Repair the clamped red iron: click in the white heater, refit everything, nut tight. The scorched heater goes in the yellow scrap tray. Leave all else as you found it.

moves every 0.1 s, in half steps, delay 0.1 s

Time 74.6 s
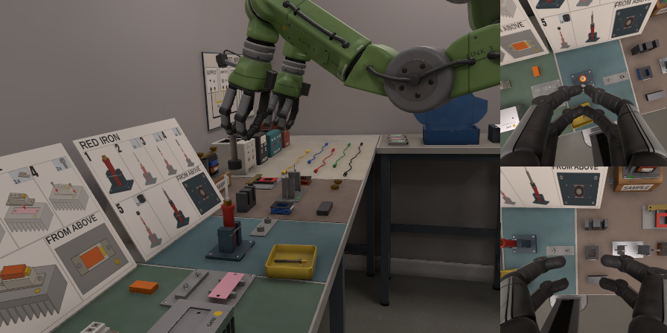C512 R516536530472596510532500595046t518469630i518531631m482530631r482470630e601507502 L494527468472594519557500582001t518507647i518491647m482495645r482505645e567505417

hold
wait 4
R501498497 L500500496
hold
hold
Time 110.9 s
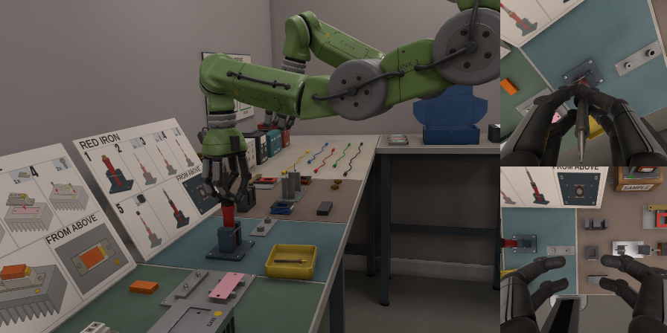C512 R516536530472596510532500595046t518469630i518531631m482530631r482470630e601507502 L485563474500600500579500561000t521497643i518489649m482503642r482512649e548508430

Lt499503501i500516493m500499500r500484493
L499502498500500500500t499520505i500497498m500481505r500503498
L499502498500498500500t499536505i500476499m500461505r500523499
Lt498542505i500467499m500454505r500530498
L497500499500498500500t498533500i500466498m500448504
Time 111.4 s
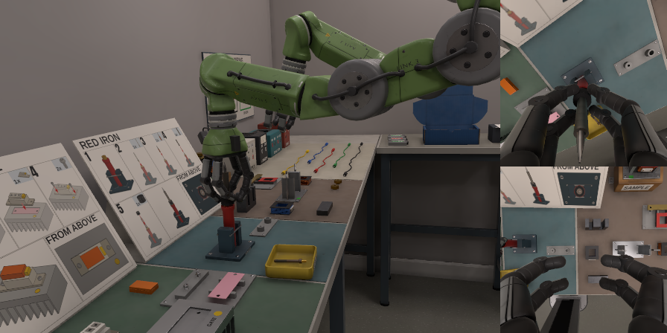C512 R516536530472596510532500595046t518469630i518531631m482530631r482470630e601507502 L485563474500600500579500562039t520528648i518473648m482478647r482528648e547508430

Lt499516499i500483498m500475499
L502498499500496500500t499505499i500494499m500492499
L503494497i500501500m500502500
L504472499501494502500
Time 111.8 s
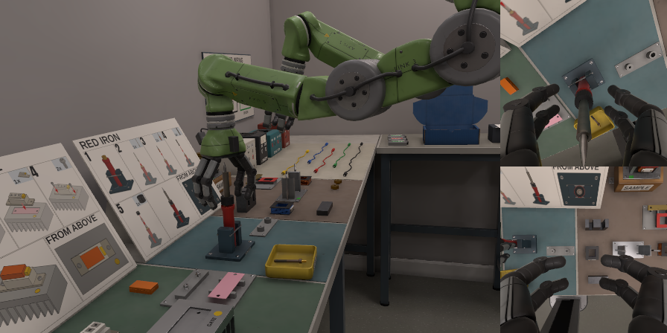C512 R516536530472596510532500595046t518469630i518531631m482530631r482470630e601507502 L484563475500600499578500563071t518543646i518456646m482455646r482543647e547508430

L504448499500490500500
L502430499500486500500
L501424497500486500500
L501420497500484500500
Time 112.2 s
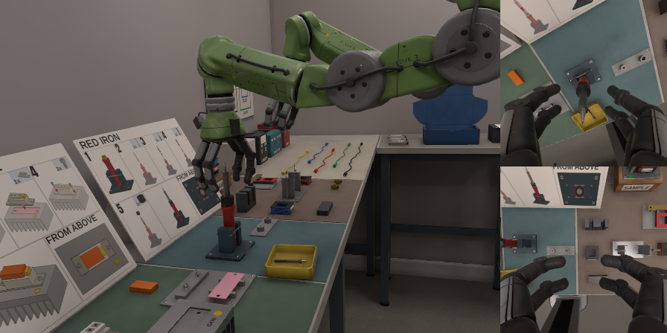C512 R516536530472596510532500595046t518469630i518531631m482530631r482470630e601507502 L485552475500600500573500569070t518543646i518457646m482457646r482543647e547505431

L503420492503484501500
L509420475508480510500
L517422452514478518500
L524428430519476527500
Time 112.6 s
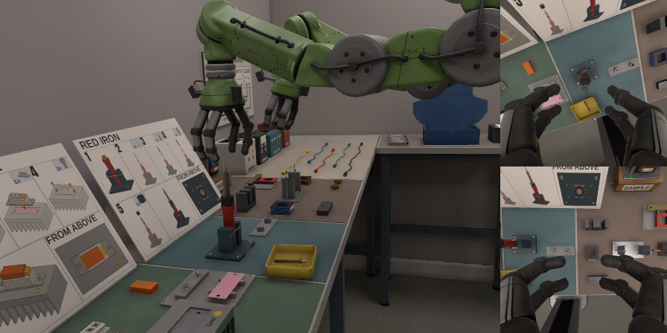C512 R516536530472596509532500595046t518469630i518531631m482530631r482470630e601507502 L485536472495600504563500578070t518543646i518457646m482457646r482543647e548499429

L528438420522476532500
L525454429518480529500
L518468448515486520500
L507484474506492510500
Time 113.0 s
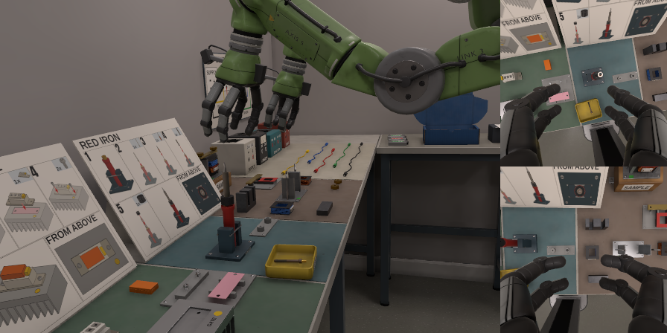C512 R517536529472596510532500595046t518469630i518531631m482530631r482470630e601507502 L490524458473595516551500586070t518543646i518457646m482457646r482543647e562505417

L501496493
hold
hold
hold
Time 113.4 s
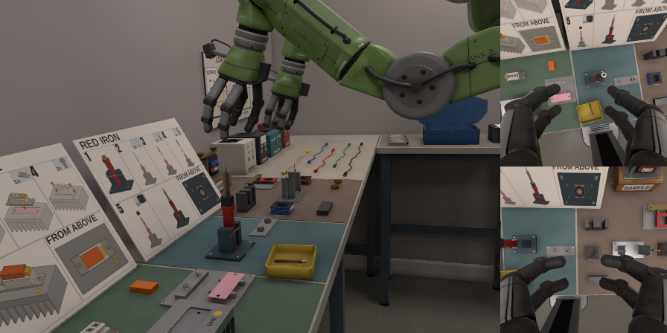C512 R516536530472596510532500595046t518469630i518531631m482530631r482470630e601507502 L490523456470594516549500587070t518543646i518457646m482457646r482543647e565507414

hold
hold
hold
hold
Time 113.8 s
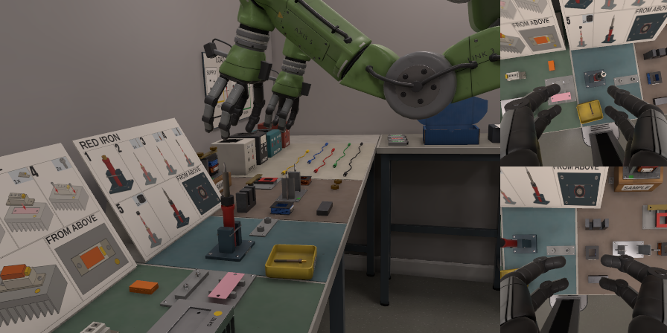C512 R516536530472596510532500595046t518469630i518531631m482530631r482470630e601507502 L490523456470594516549500587070t518543646i518457646m482457646r482543647e565507414

hold
hold
hold
hold
hold
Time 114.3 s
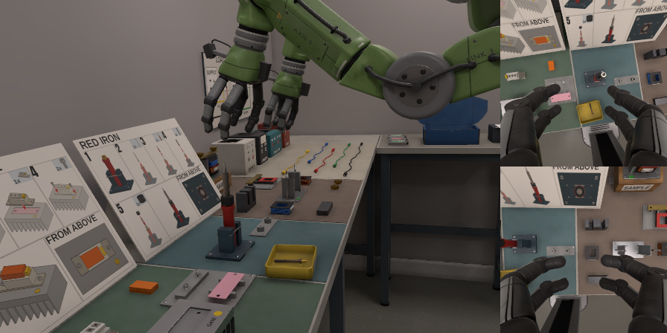C512 R516536530472596510532500595046t518469630i518531631m482530631r482470630e601507502 L490523456470594516549500587070t518543646i518457646m482457646r482543647e565507414

hold
hold
hold
hold
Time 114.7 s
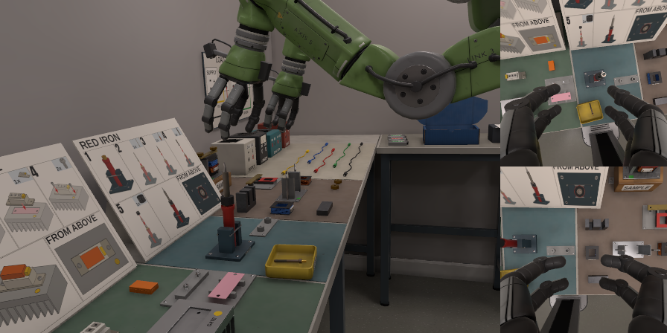C512 R516536530472596510532500595046t518469630i518531631m482530631r482470630e601507502 L490523456470594516549500587070t518543646i518457646m482457646r482543647e565507414

hold
hold
hold
hold
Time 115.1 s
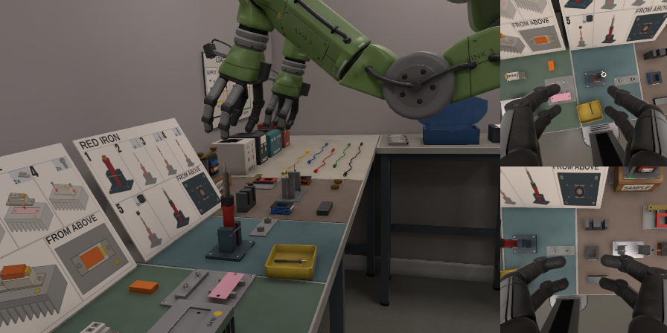C512 R516536530472596510532500595046t518469630i518531631m482530631r482470630e601507502 L490523456470594516549500587070t518543646i518457646m482457646r482543647e565507414

done
